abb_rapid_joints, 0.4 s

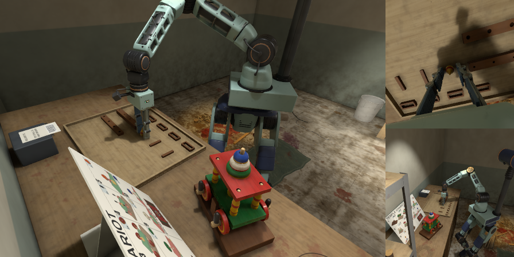R joints -75 -61 -120 105 -65 57 24, 256 -436 28, 0 -1 -100, -64 -77 1, 39. Torso joints 348. Base. Camera 935 -157 535, -82 -9 -56, -14 99 4
MoveAbsJ [-74.6,-60.6,-119.6,104.8,-64.9,56.8,24.2], vmax, fine, tool0;
g_MoveTo 39.1;
Set_torso [348.3];
Set_base [0.0,0.0,0.0];

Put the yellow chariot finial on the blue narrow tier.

g_MoveTo 11.1;
